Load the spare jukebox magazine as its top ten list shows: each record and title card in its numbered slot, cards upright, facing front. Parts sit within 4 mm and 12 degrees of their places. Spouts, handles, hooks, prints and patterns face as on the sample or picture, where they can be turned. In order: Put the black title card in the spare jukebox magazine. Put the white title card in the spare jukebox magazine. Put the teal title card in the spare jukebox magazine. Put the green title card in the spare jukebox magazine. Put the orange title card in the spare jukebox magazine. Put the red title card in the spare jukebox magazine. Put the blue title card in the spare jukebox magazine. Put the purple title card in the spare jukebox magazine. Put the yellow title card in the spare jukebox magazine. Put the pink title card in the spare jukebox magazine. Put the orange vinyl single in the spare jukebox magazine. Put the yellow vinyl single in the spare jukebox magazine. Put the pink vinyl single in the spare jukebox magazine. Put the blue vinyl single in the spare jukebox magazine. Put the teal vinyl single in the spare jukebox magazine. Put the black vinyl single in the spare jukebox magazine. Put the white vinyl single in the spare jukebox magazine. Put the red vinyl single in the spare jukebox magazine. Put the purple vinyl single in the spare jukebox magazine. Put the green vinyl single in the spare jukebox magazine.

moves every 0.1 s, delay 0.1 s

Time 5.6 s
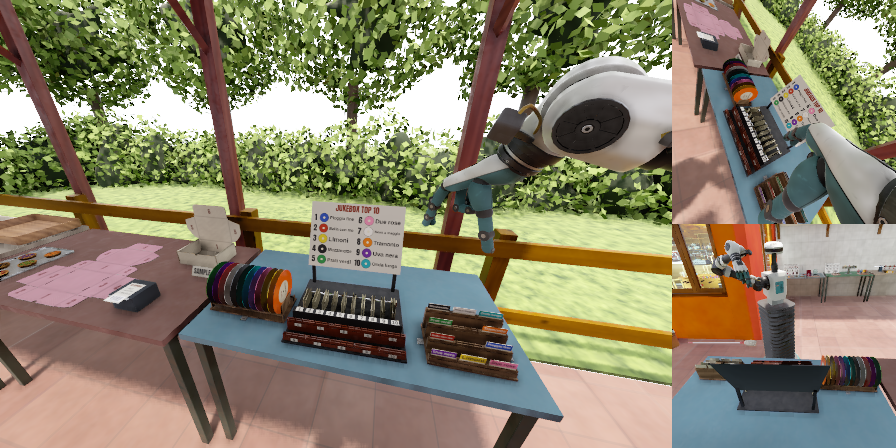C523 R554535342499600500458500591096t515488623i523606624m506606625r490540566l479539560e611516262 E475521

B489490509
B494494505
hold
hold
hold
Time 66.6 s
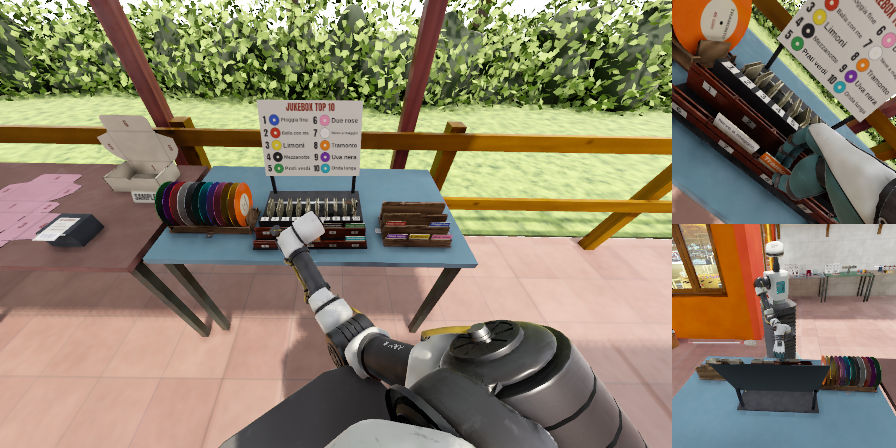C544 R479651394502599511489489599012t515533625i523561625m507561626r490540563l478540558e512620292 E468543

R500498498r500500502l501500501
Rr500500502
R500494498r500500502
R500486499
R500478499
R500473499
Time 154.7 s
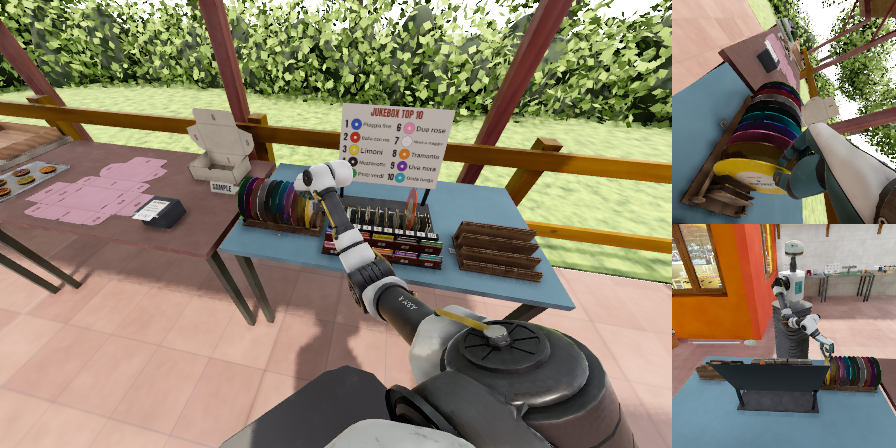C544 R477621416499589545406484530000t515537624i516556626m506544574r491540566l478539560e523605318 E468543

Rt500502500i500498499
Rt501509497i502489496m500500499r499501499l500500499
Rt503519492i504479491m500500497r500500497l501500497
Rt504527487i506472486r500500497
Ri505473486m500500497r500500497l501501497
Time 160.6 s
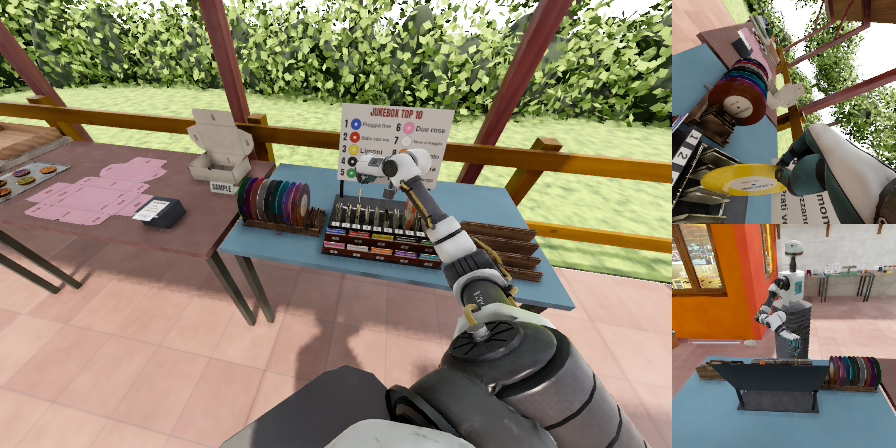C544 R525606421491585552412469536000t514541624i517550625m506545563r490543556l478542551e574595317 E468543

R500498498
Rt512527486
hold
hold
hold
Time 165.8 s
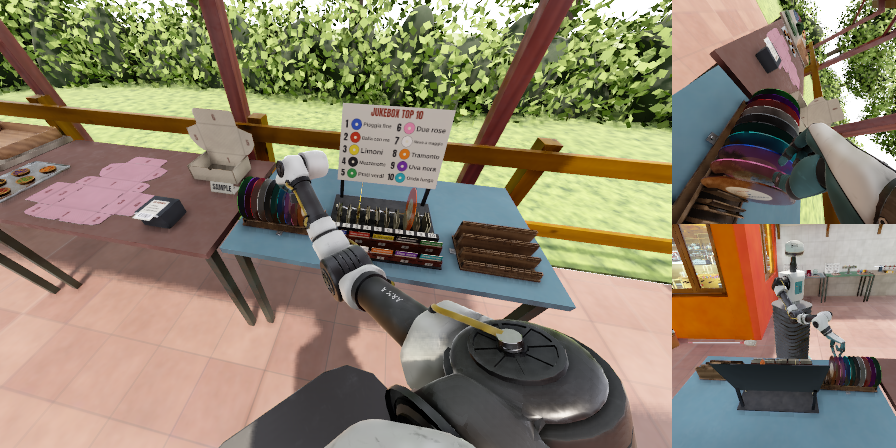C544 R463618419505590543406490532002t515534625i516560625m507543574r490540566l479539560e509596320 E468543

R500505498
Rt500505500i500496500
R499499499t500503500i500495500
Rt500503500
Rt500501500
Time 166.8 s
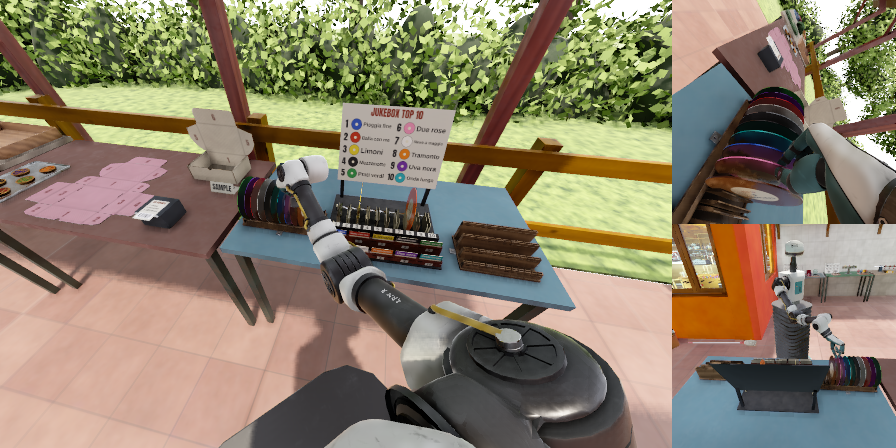C544 R463621419505590544406490532000t515543624i517553625m507543571r490540563l479539557e509597319 E468543

Rm500500497
Rm500500497r500500497l500500498
Rm500500497r500500497l500500498
hold
Rm500500497r500501498l500501498
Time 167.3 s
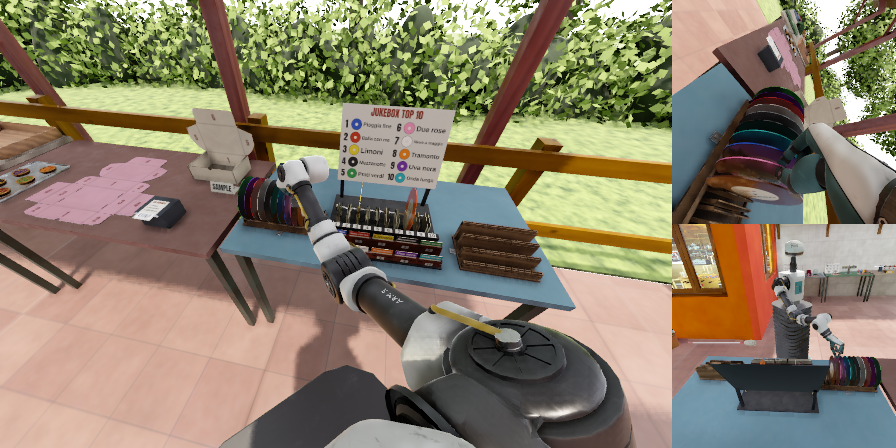C544 R463621418505590544406490532000t515543624i517553625m507543566r490540558l479540553e509597319 E468543

R500492499
R500482499
R500470499m500501498r499501499l500501499
R499463498
R499455498
R499446498r500501499
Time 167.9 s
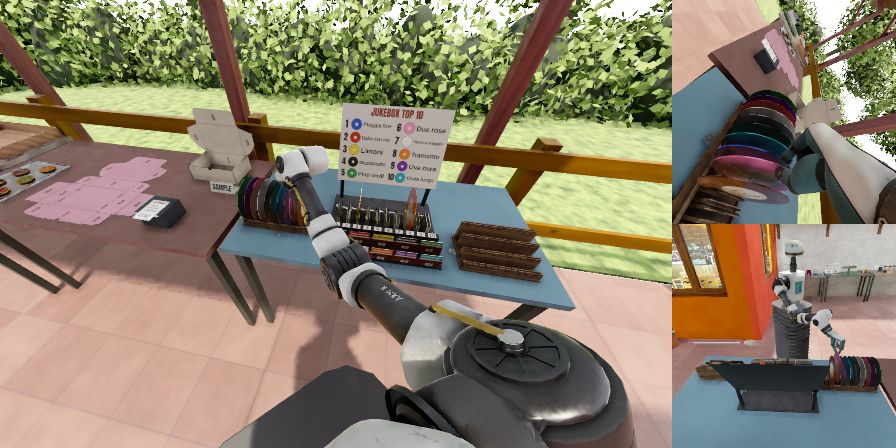C544 R463612419505590544406490532000t515543624i517553625m507544563r490542557l478541551e508595321 E468543

R500440498
R500437499
R503438499
R508439498
R522452497
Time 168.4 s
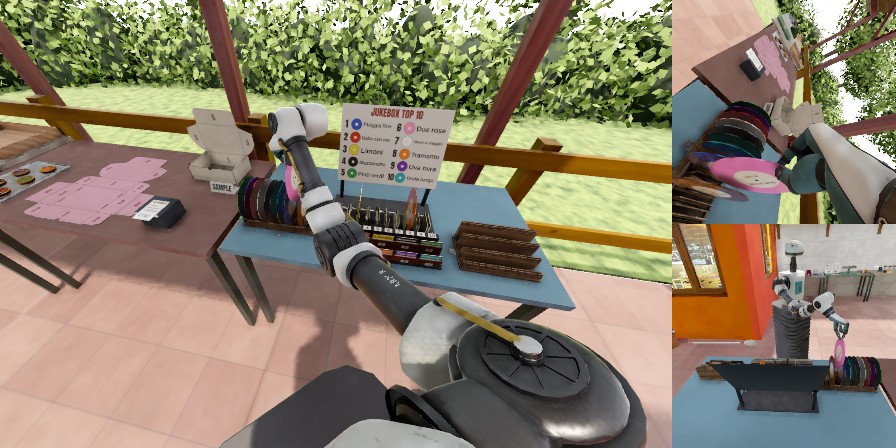C544 R464585419505590544406490532000t515543624i517553625m507545563r490542556l478542551e505582327 E468543

R540471496501499501500
R556488497
R562496497501499501500
R562498496501499501500t505526487m500501500r500501500
R560499495501498501500
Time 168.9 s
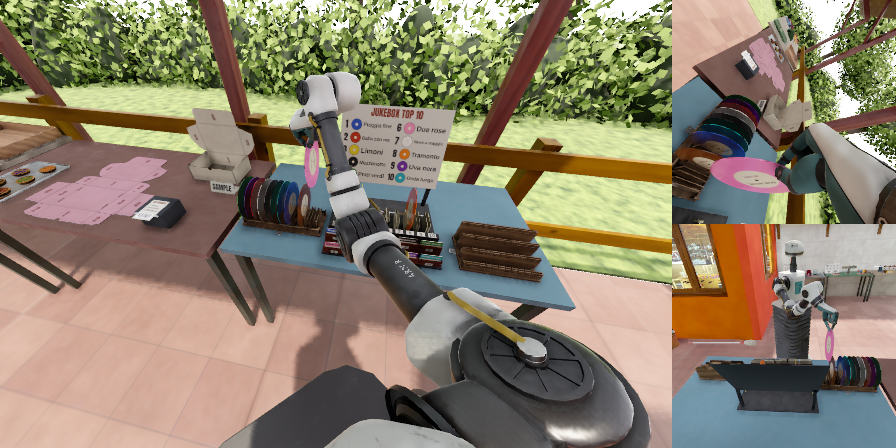C544 R483572418504589545406488531000t515543624i517553625m507545563r490542556l478542551e518581333 E468543

R560498495501498501500
R561498496501498501500
R562498496501499502500
R561498497501499502500
R561500496501499501500
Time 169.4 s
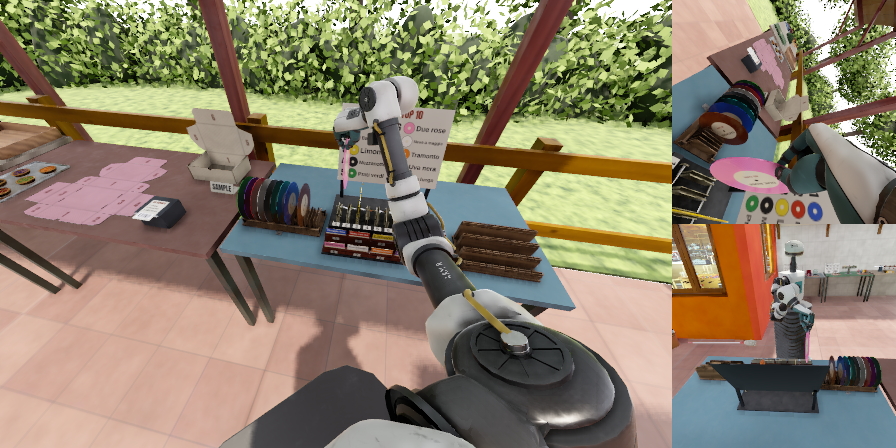C544 R513572417501588547405486529000t515543624i517553625m507545563r490543556l478542551e550584333 E468543

R561504496502498501500
R558511496
R556519496501498501500
R549529496501499501500
R540539497501499501500
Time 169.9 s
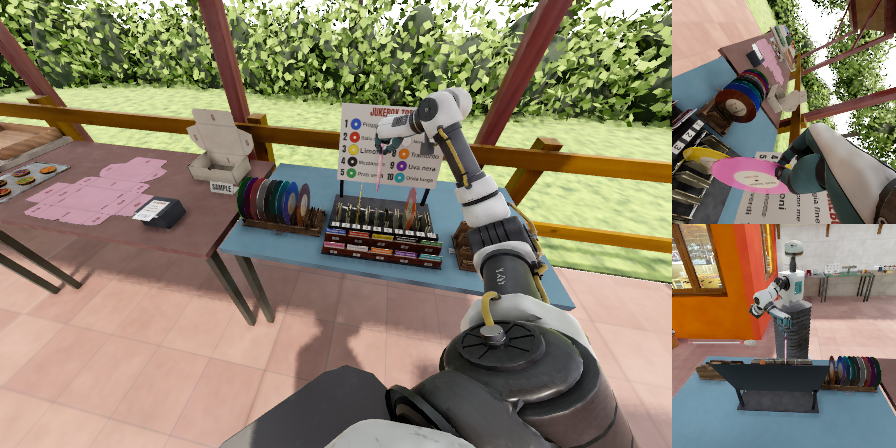C544 R541577416498587548405484526000t515543624i517553625m507545563r490543556l478542551e584575322 E468543

R529548498
R519552498
R510547498t506526487
R504536498
R500520499
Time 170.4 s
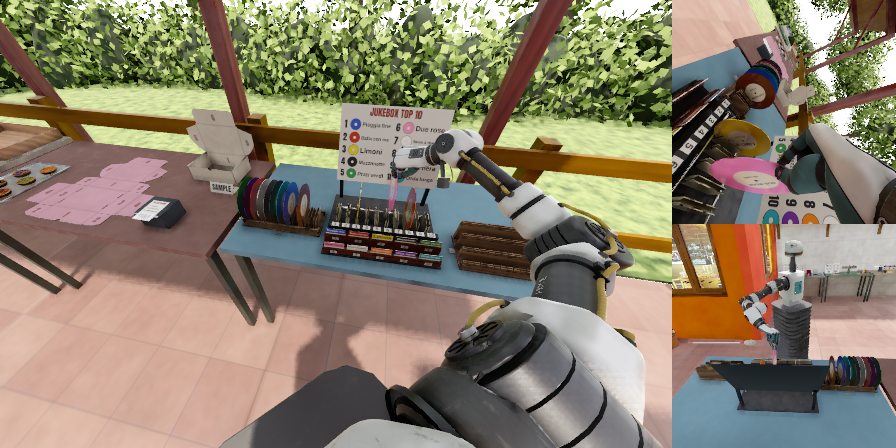C544 R554599416497587549405483525000t515543624i517553625m507545563r490543556l478542551e599567311 E468543

R499508499
hold
hold
hold
hold
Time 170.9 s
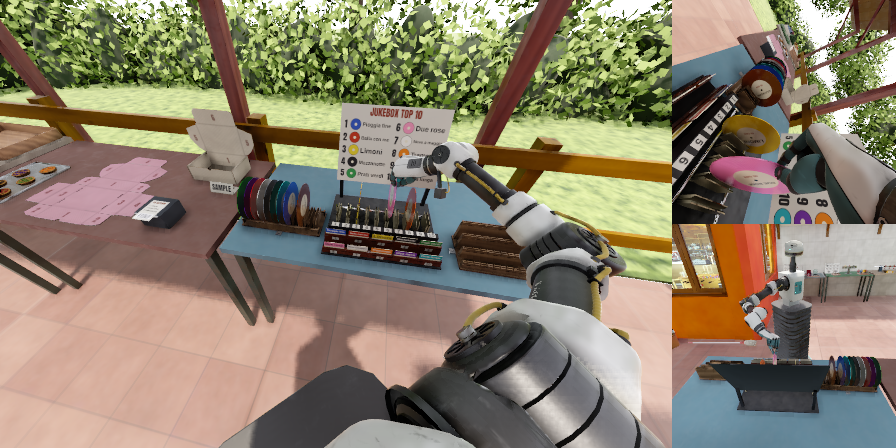C544 R555605416497587549405483525000t515543624i517553625m507545563r490543556l478542551e599570311 E468543

hold
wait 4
R498498498
hold
hold
hold
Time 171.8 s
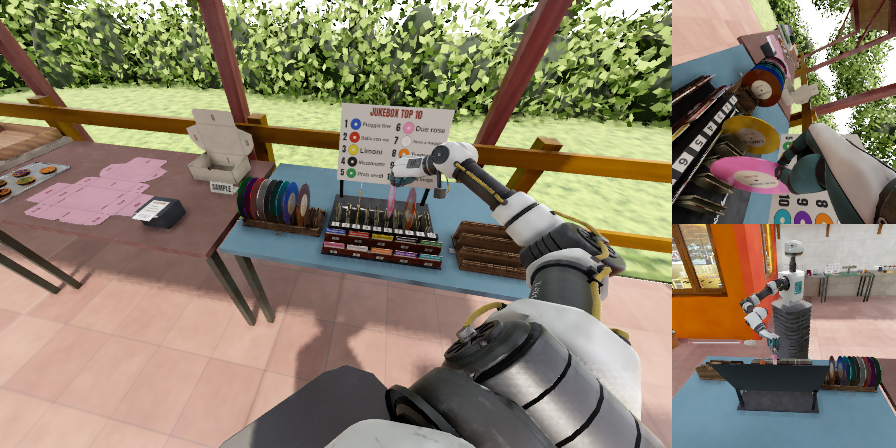C544 R554605416497587549405483525000t515543624i517553625m507545563r490543556l478542551e599570311 E468543

R500502500
R500506500
R499509500
R499510499501500500500
R499513499
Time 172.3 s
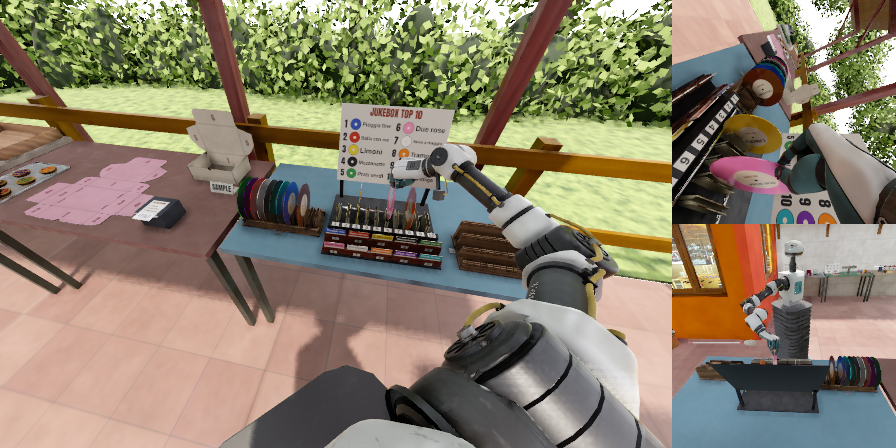C544 R554608416497587549405483525000t515543624i517553625m507545563r490543556l478542551e598572311 E468543

R500517498501501501500
R500519498
R499521498500501500500
R499518499
R499512499
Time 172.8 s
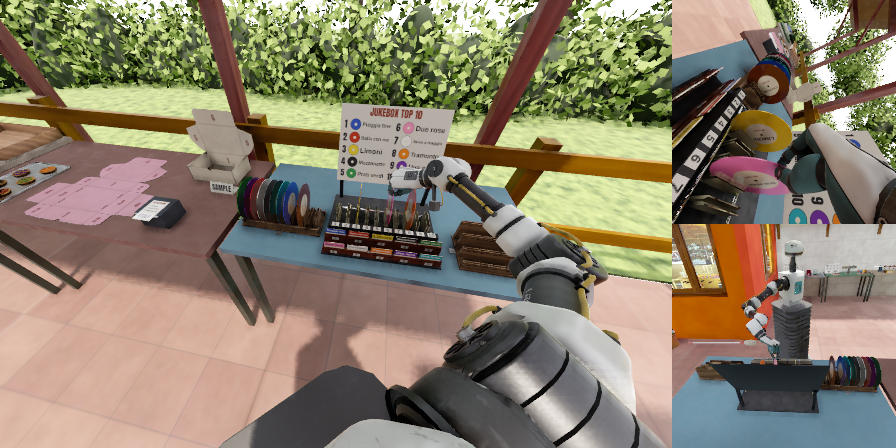C544 R554617416497587550405481526000t515543624i517553625m507545563r490543556l478542551e596577310 E468543

R499506498
R499501498
hold
hold
hold
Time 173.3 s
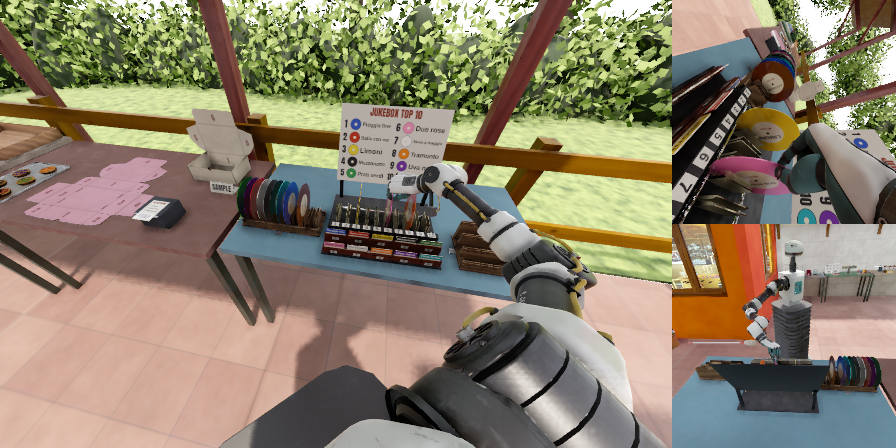C544 R554621416497587550405482526000t515543624i517553625m507545563r490543556l478542551e595580310 E468543

R499499499t503513495i502486494
Rt501500500i500499500
Rt500498500i500502500
Rt500496500i500504500
hold
Ri500503500
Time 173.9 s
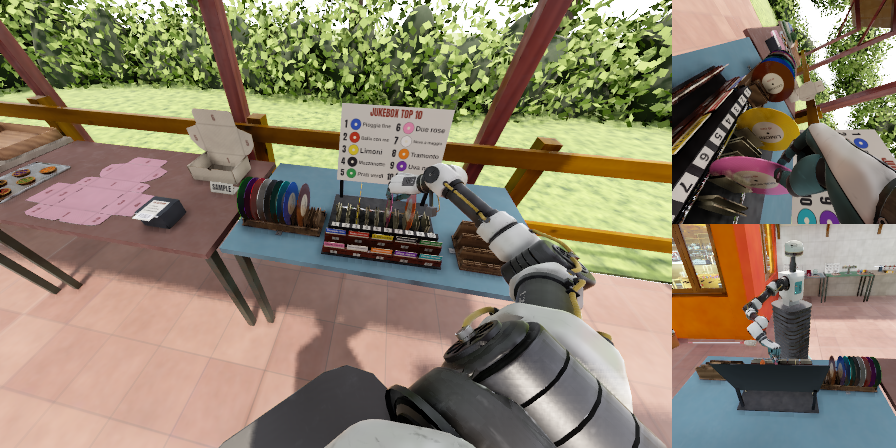C544 R554621416497587550405482526000t515539624i517556625m507545563r490543556l478542551e595580310 E468543

Rt500497500m500498503r500498503l500500502
R499493498t500497500i499502500m500499504r500497504l500499503
R499485498m500499507r500498506l501498506
R498476498r500500504
R496471499t500499500m500500502r500500502l500500503
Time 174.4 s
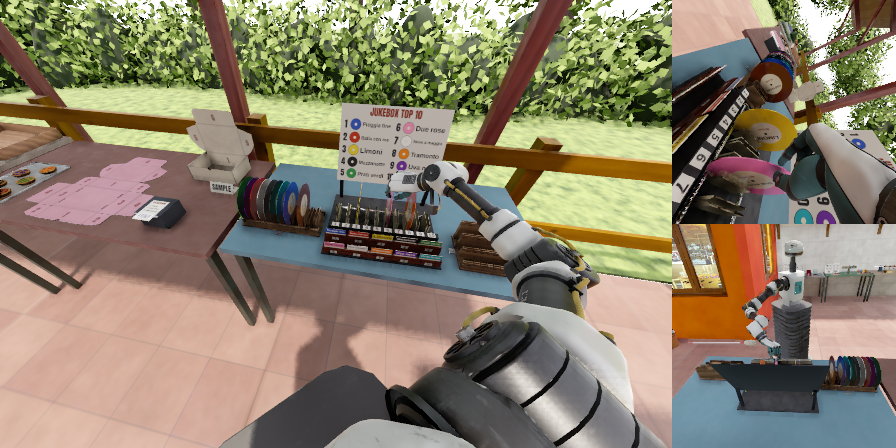C544 R554618416497587550405482526001t515535624i516559625m507544569r490540562l479540556e596579310 E468543

R484474499m499500502r500500502l500500502
R466482500500501500500r500500502l500500502
R449491501m500500502r500500502
R439495502499501500500m500500502r500500502
R436496502m500500502l500499501
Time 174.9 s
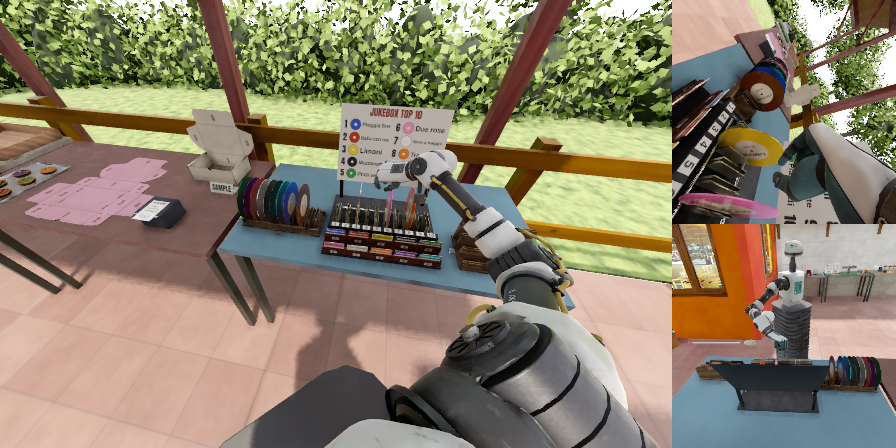C544 R540610417497587549405482527002t515535624i516559625m506544572r490540565l479540559e591583313 E468543

R435497502m500500502
R436498502499501500500
R437498501
R437497501
R437497501
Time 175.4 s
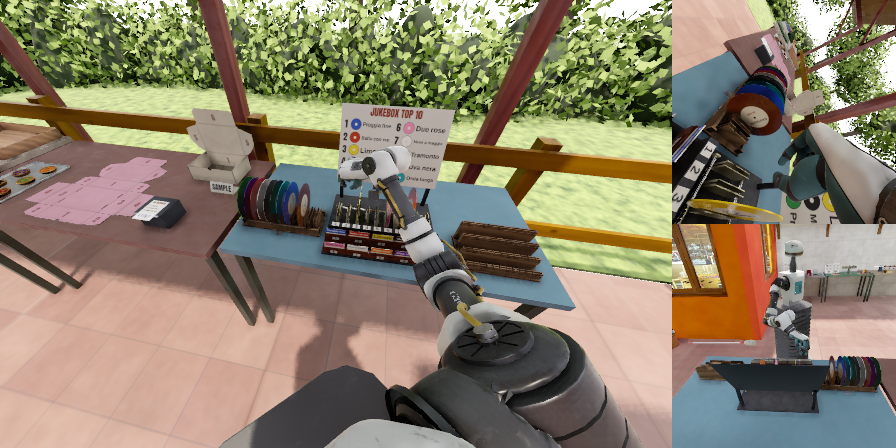C544 R510609418498588548406482528002t515535624i516559625m506544574r490540566l478539560e560600320 E468543

R437497501499501500500
R437497501
R437497501
R437498501500500499500
R438497501
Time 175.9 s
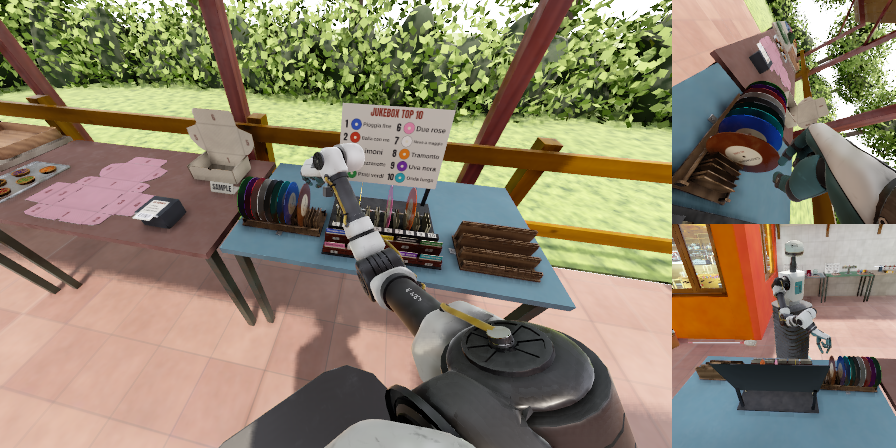C544 R480609419498589546406483529002t515535624i516559625m506544574r490540566l478539560e528601322 E468543

R439497501499501500500
R450501500
R467508499
R486510499
hold
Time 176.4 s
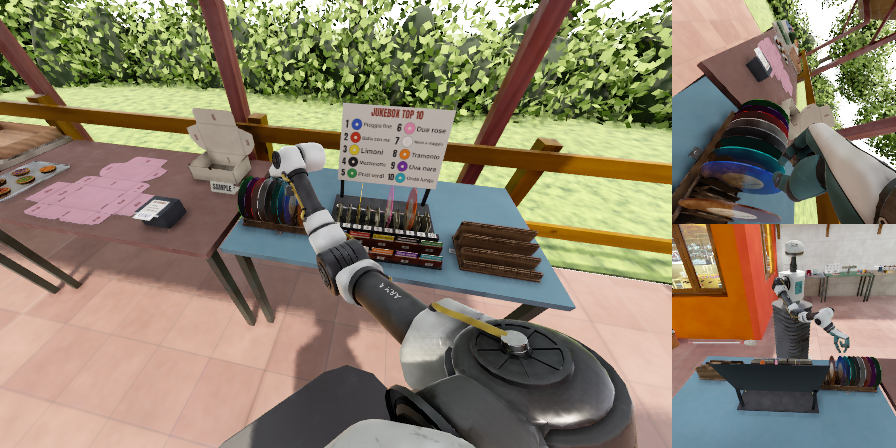C544 R457611420499589545406484530002t515535624i516559625m506544574r490540566l478539560e507593321 E468543

R500500499
hold
hold
R499503498
R499508499500500499500
R499514499
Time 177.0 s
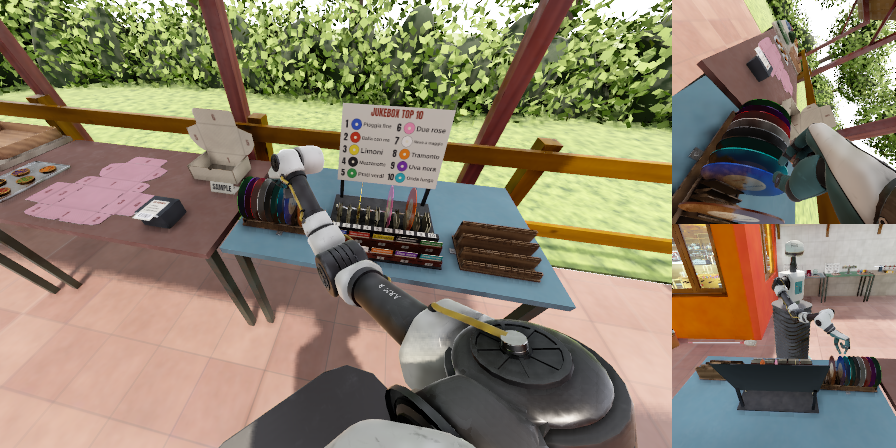C544 R457612420499589545406483530002t515535624i516559625m506544574r490540566l478539560e506593321 E468543

R500514499
R500514498
R500511498t500503500i500495500
R500506498
R500502498t500503500i501495500
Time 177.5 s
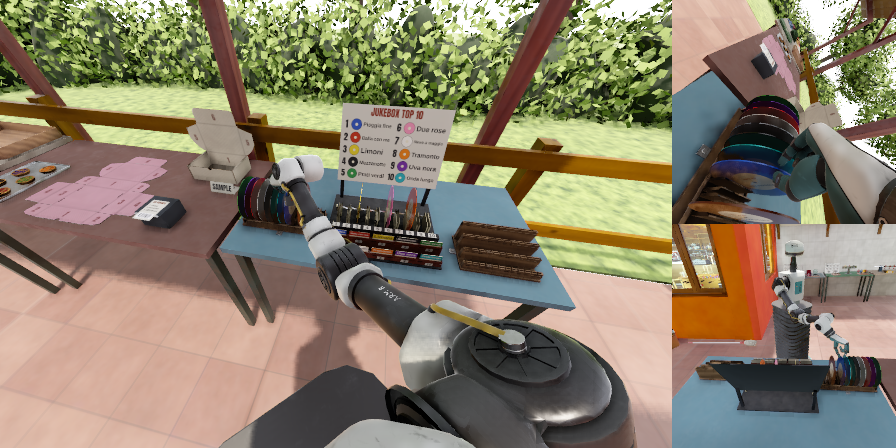C544 R457620420500589545406484530001t515535624i516559626m506544574r490540566l478539560e507595320 E468543

Rt500503501i501495500
Rt500503501
Rt500504500
Rt501506498i501493498
Rt502516494i503483493m500500498r500500498l501501498
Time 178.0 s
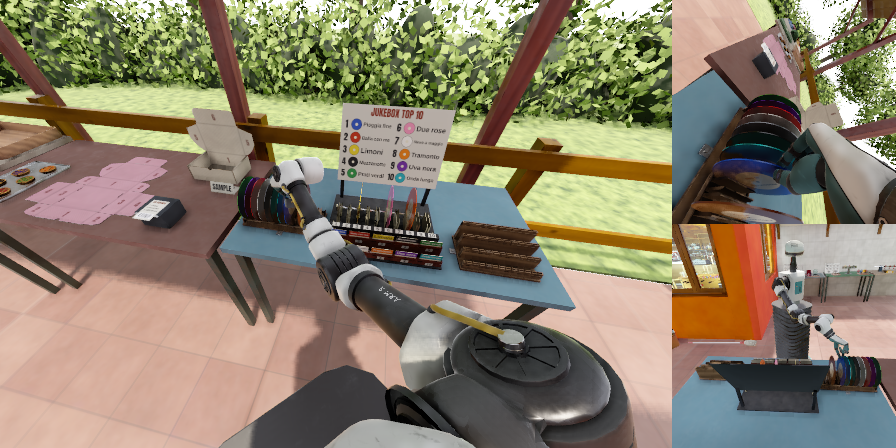C544 R457620420499589545406484530000t515539625i517553626m506544574r490540566l478539560e507595320 E468543

Rt503525488i505474487m500500497r500500497
R499496499t503527487i503472485m500500497l501500497
R499487498t503527487i502472485m500500497r500500497l501500497
R499476498m500500497r500500497
R500465498m500500497r500500497l500500498
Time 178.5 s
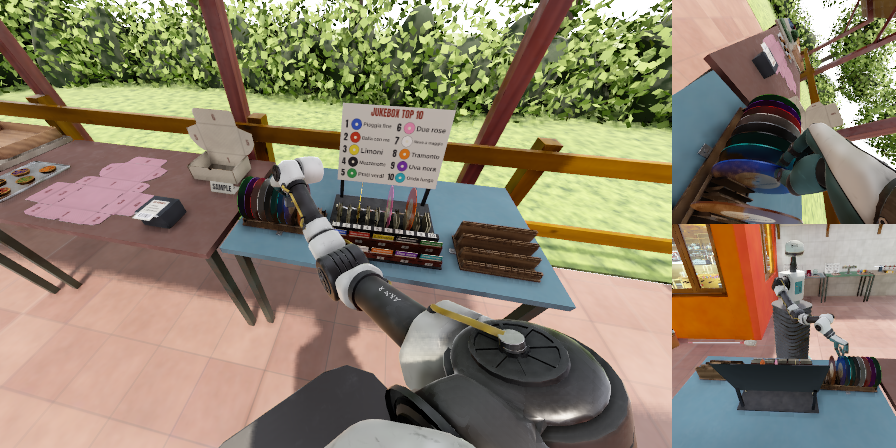C544 R457620420500589545406484530000t514541624i517551625m506544570r490540563l479539557e507595320 E468543

R500459498m500500497r500500497l500500498
R500450499
R500442499t506527487m500500497r500501497l500501498
R500436499
R503437498i505473486m500500497l500501498
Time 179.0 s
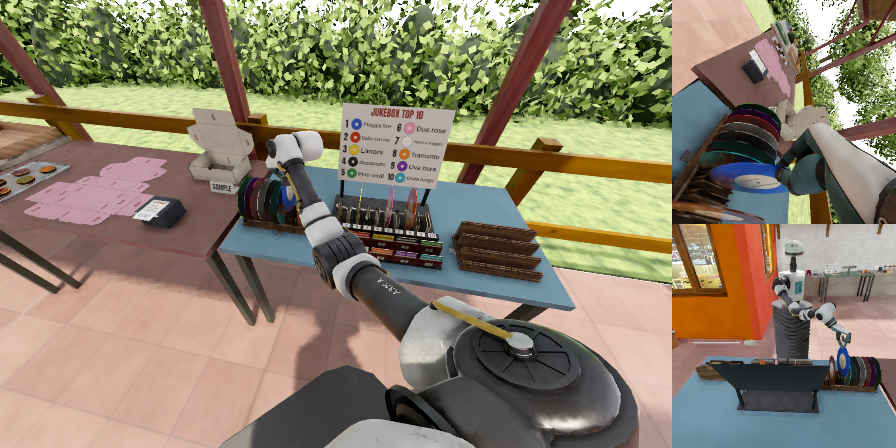C544 R457599420499589545406484530000t513541624i517550625m506544566r491540558l479540553e505588323 E468543

R514441499500499500500
R528448500m500501498r499501499l500501499
R544463501501499500500
R554479502502499500500
R560495502502498500500t507527487r500502499
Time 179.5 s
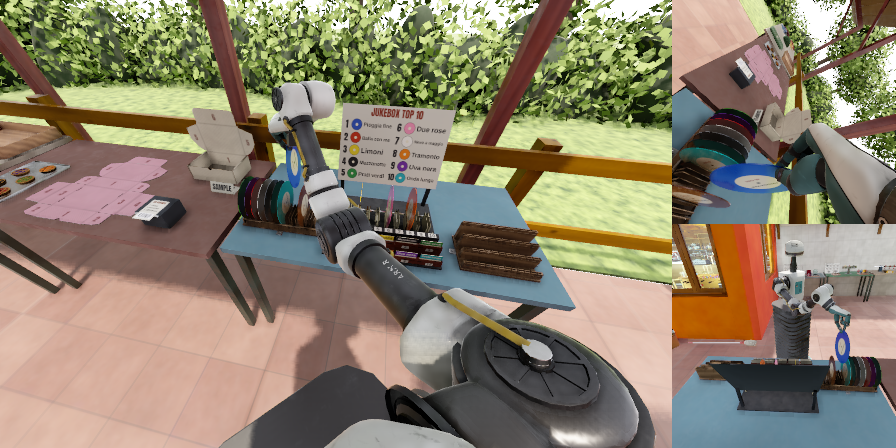C544 R466574420499589546406484529000t514541624i517551625m506545562r490542556l478541551e508578330 E468543

R560504502502498501500
R557515501502498501500
R554524501
R545536501501499500500
R536545501501499500500
